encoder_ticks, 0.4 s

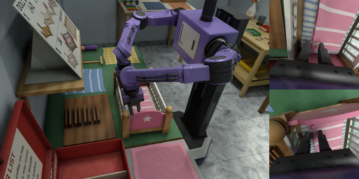R joints 93 -3 80 63 -41 -103 10, 495 86 97, -16 1 -99, -98 7 16, 26. L joints 116 47 51 93 84 93 -87, 509 279 96, -16 1 -99, -98 8 16, 26. Torso joints 675. Base. Camera 734 933 793, -24 -73 -63, -96 27 5
3111,2020,2956,2763,1579,872,2165,26,3367,2586,2624,3108,3007,3108,1060,26,675,0,0,2048

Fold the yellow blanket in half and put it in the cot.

3151,2026,2957,2784,1590,865,2182,33,3407,2601,2629,3127,2999,3123,1062,33,675,0,0,2048
